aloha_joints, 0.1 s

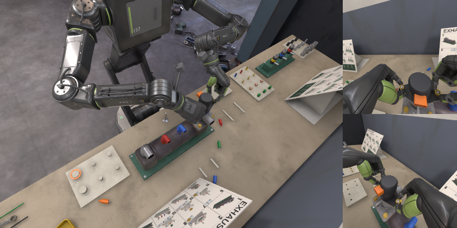R joints 72 38 -68 95 83 -58 30, 525 -42 215, -23 38 -90, 86 50 0, 2, tips 15 34 124, 16 58 125, 7 45 64, -10 42 57, -21 41 52. L joints 70 31 -70 116 34 -94 111, 520 58 214, 23 -38 -90, -86 -50 -1, 2, tips 15 -34 124, 16 -59 125, 7 -44 65, -10 -42 58, -22 -41 52. Torso joints 443. Base. Camera 769 -378 821, -40 35 -85, 58 81 6
[1.216, 0.544, -1.226, 2.021, 0.591, -1.641, 1.940, 0.02, 0.015, -0.034, 0.124, 0.016, -0.059, 0.125, 0.007, -0.044, 0.065, -0.010, -0.042, 0.058, -0.022, -0.041, 0.052, 1.262, 0.656, -1.183, 1.651, 1.451, -1.016, 0.531, 0.03, 0.015, 0.034, 0.124, 0.016, 0.058, 0.125, 0.007, 0.045, 0.064, -0.010, 0.042, 0.057, -0.021, 0.041, 0.052, 0.443, 0.000, 0.000, 0.000]

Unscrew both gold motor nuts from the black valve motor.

[1.217, 0.544, -1.225, 2.022, 0.591, -1.642, 1.941, 0.04, 0.015, -0.032, 0.124, 0.016, -0.061, 0.125, 0.007, -0.044, 0.064, -0.010, -0.042, 0.058, -0.021, -0.041, 0.052, 1.263, 0.656, -1.183, 1.653, 1.452, -1.017, 0.532, 0.04, 0.015, 0.032, 0.124, 0.016, 0.061, 0.125, 0.007, 0.044, 0.064, -0.010, 0.042, 0.057, -0.021, 0.041, 0.053, 0.443, 0.000, 0.000, 0.000]
